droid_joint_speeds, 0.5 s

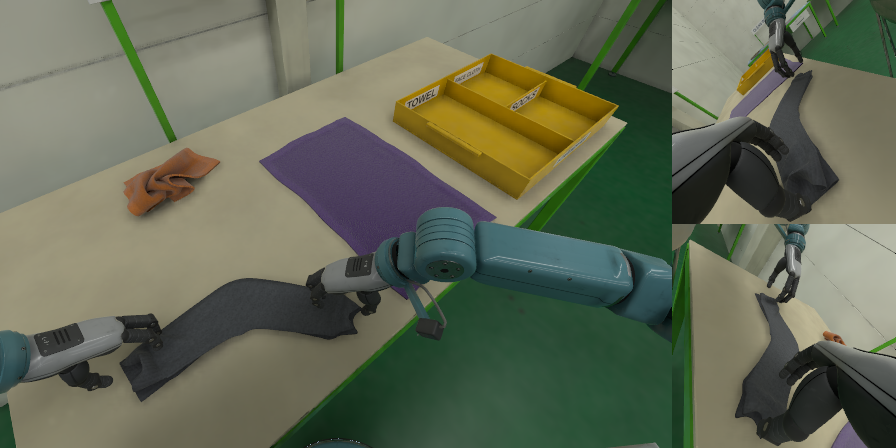R joints 53 40 -73 121 53 -55 2, 367 -37 53, 2 5 -100, 30 95 5, 60, tips 15 9 124, 21 84 126, 4 84 125. L joints -22 35 20 134 66 -75 -38, 306 287 52, 4 -4 -100, -64 77 -5, 60, tips 15 -9 124, 21 -84 126, 4 -84 125. Torso joints 306. Base. Head -5 52. Camera 144 -6 554, 62 -5 -79, -8 -100 0

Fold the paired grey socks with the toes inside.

[-0.05, 0.00, -0.09, -0.08, -0.08, 0.12, -0.01, 0.37, 0.000, 0.000, 0.000, 0.000, 0.000, 0.000, 0.000, 0.000, 0.000, -0.03, -0.06, -0.09, -0.09, -0.07, 0.10, -0.11, 0.37, 0.000, 0.000, 0.000, 0.000, 0.000, 0.000, 0.000, 0.000, 0.000, -0.001, 0.000, 0.000, 0.000, 0.00, 0.00]
